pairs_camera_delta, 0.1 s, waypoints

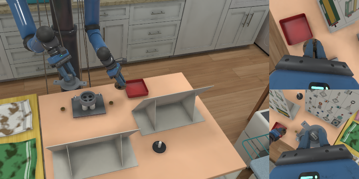R -313 -65 1238, 41 83 37, -55 55 -63, 31. L -73 -42 1553, 46 72 52, -23 66 -71, 14. Base. Camera 2040, 8 -72 -69

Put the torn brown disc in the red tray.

R: position x=+0 y=+0 z=+0 rotation rx=-0.2 ry=-0.1 rz=-0.2 grip=-31 | L: position x=+51 y=-12 z=+55 rotation rx=+1.9 ry=-14.2 rz=-14.9 grip=-14 | base forward=+0 left=+0 turn_left=+0.0
